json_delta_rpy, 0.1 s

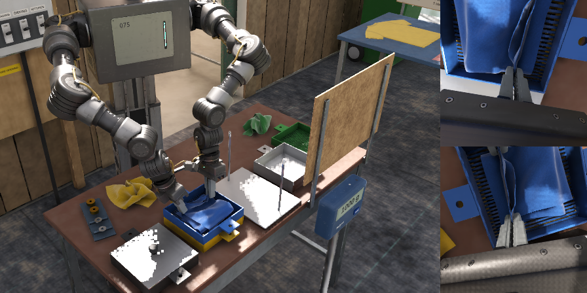R 588 -58 72, 3 37 -93, 95 27 14, 3. L 557 55 73, 16 -4 -99, -96 -26 -14, 4. Base. Camera 1642 -446 1049, -75 37 -55, 44 90 1

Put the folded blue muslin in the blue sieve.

{"right": {"position": {"x": -0.6, "y": 0.1, "z": -2.3}, "grip": 0.00}, "left": {"position": {"x": -0.7, "y": -0.1, "z": -0.8}, "rotation": {"roll": 0.0, "pitch": 0.0, "yaw": -0.5}, "grip": 0.00}}
